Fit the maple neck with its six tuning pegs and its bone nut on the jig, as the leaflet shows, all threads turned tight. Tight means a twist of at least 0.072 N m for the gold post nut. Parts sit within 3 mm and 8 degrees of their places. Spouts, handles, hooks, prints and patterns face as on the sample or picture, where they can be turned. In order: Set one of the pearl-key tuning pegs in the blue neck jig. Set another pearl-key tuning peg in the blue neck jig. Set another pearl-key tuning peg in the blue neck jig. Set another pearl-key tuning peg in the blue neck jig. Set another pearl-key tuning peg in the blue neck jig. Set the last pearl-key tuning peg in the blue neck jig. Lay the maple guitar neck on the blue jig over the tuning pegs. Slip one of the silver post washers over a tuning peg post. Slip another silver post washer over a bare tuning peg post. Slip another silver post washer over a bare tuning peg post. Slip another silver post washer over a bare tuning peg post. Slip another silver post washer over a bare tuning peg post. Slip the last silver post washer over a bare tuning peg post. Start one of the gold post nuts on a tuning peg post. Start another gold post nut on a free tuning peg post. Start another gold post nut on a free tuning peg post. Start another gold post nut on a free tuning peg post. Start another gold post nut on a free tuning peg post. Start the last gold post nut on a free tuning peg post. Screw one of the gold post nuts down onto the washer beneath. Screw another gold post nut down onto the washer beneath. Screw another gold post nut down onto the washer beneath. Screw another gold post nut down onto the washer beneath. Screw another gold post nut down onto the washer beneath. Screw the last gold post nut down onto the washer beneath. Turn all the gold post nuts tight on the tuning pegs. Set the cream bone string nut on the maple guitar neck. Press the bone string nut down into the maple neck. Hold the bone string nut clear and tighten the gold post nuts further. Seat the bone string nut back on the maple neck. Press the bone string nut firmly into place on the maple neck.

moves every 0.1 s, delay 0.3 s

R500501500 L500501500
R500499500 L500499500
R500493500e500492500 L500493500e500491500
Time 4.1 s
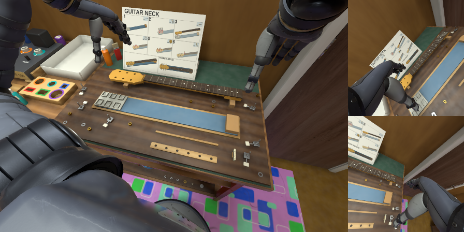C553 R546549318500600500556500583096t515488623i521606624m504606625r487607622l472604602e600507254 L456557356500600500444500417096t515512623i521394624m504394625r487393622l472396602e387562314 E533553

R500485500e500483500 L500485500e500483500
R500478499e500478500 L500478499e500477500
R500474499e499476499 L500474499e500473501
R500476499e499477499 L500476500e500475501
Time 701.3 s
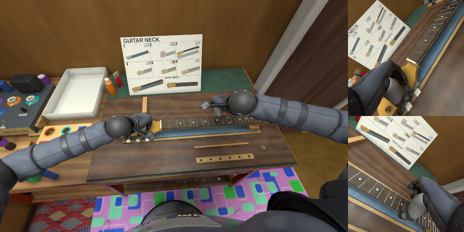C553 R544628346499600500494500600038t515510624i515583626m506544574r490540566l479539559e620574287 L470645336501600503462503407004t517468607i518443608m506457573r490460565l478461559e389593274 E491554

L500501500499511500500t503476485i505522483m500500497r500500497l501499497
L501502499500517500500m500500497r500500497
L501502499500521500500m500500497r500500497l500500498
L502502499500523500500
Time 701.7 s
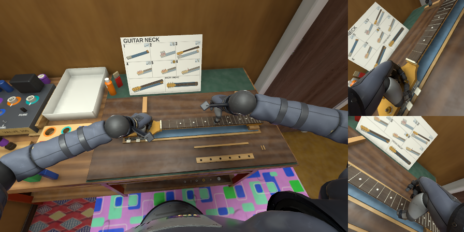C553 R544628346499600500494500600038t515510624i515583626m506544574r490540566l479539559e620574288 L470644336501600502454502411003t518467607i518442608m506457570r490460562l479460556e388591275 E491554

L502502498500523500500m500500497r500499497l500500498
L502502498500523499500
L502502497499522499500i505523482m500500497l500499498
L502502497500517500500
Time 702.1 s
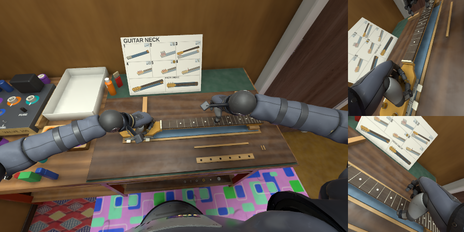C553 R544628346499600500494500600038t515510624i515583626m506544574r490540566l479539559e620574287 L471644337501600502429502430003t521467607i518442609m506457566r490460559l479460553e385585277 E491554

L502502497500512500500t499477484m500499498r499499499l500499499
hold
hold
Li505523482m500499500r500498499l500499499
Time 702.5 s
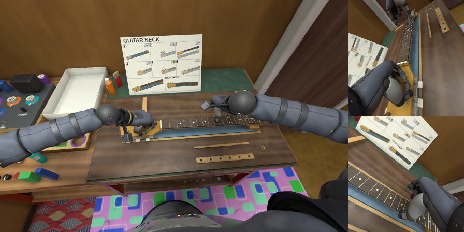C553 R544628346499600500494500600038t515510624i515583626m506544574r490540566l479539559e620574287 L471644336502600502414503449003t521467607i518442609m506456563r490459557l478459551e385581279 E491554

hold
Lt498485491i503516490r500499500
L501502498500499500500t500497499i501503499m500501500r500501500l500501501
L501502498500497500500t500501500i500499500
L500501499499496501500t500503500i499497500r500501500
L499499500499497501500t500504500i499496500
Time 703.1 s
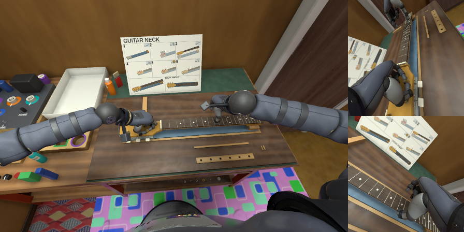C553 R544628346499600500494500600038t515510624i515583626m506544574r490540566l479539559e620574287 L471644336502600502414503450003t521467607i519442609m506455563r490457556l478458551e385581279 E491554

L499493501500497500500t500505500i499493500m500500502r500501502l501500501
L494489500500493500500t498501499i499495499m500500506r500502503l501501504
L484492498500483500500i500498499m500501507r500501506l501501503
L474496496500471500500t497499499m500501507l501501505
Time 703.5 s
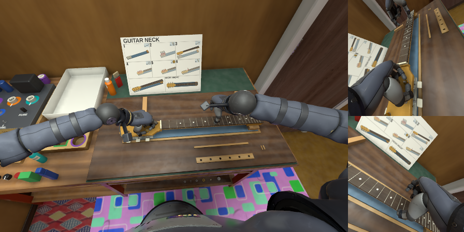C553 R544628346499600500494500600038t515510624i515583626m506544574r490540566l479539559e620574287 L470642336502600501417502444011t521471607i518436609m506456564r490459557l478459552e385581279 E491554

L464500495500461500500t498500500m500500505r500500503l500501504
L461501497501458500500m500499504r500500502l500501504e488510473
L466503497501463500500r500500502l500500502e493508481
L476506498500472500500r500500502
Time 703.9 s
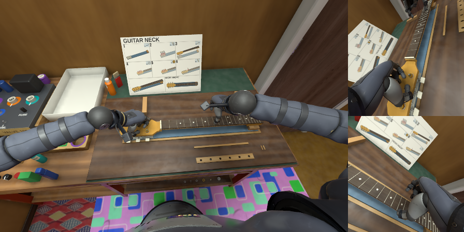C553 R544628346499600500494500600038t515510624i515583626m506544574r490540566l479539559e620574288 L460640335501600502443502418009t518470606i518435608m506457572r490460563l479461557e379583270 E491554

L488511499500485501500r500500502
L496513500t500495500i500505500
L500509500
L501504500i501505500
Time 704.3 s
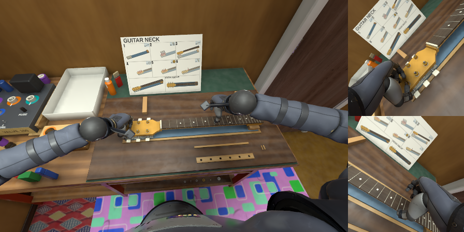C553 R544628346499600500494500600038t515510624i515583626m506544574r490540566l479539559e620574288 L449642335500600503481503402010t518471606i518435608m506456574r490460565l478461559e377586264 E491554

Lt500501500i501506500
Lt500503500
Li500501499
Lt501494497i501507495m500500499r500500499
